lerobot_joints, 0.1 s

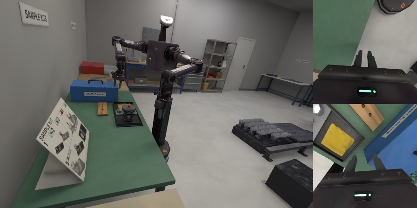R joints 98 32 -118 109 -70 -6 -41, 427 -151 193, 6 -11 -99, 45 -88 13, 50. L joints 58 77 -70 80 -77 -4 -3, 429 519 182, 0 0 -100, -100 7 0, 15. Torso joints 921. Base. Camera 1112 1182 661, -63 -67 -38, -76 64 14
{"right_j1.pos": 97.8, "right_j2.pos": 31.7, "right_j3.pos": -118.4, "right_j4.pos": 109.3, "right_j5.pos": -70.3, "right_j6.pos": -6.4, "right_j7.pos": -41.1, "right_grip.pos": 45, "left_j1.pos": 57.9, "left_j2.pos": 77.1, "left_j3.pos": -70.2, "left_j4.pos": 79.5, "left_j5.pos": -77.1, "left_j6.pos": -4.4, "left_j7.pos": -3.3, "left_grip.pos": 14, "t1.pos": 921.0, "forward.pos": 0.0, "left.pos": 0.0, "turn_left.pos": 0.0}

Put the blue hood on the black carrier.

{"right_j1.pos": 99.5, "right_j2.pos": 39.6, "right_j3.pos": -118.0, "right_j4.pos": 103.9, "right_j5.pos": -71.2, "right_j6.pos": -2.1, "right_j7.pos": -41.2, "right_grip.pos": 45, "left_j1.pos": 57.8, "left_j2.pos": 77.1, "left_j3.pos": -70.2, "left_j4.pos": 79.4, "left_j5.pos": -77.1, "left_j6.pos": -4.4, "left_j7.pos": -3.4, "left_grip.pos": 14, "t1.pos": 920.8, "forward.pos": 0.0, "left.pos": 0.0, "turn_left.pos": 0.0}
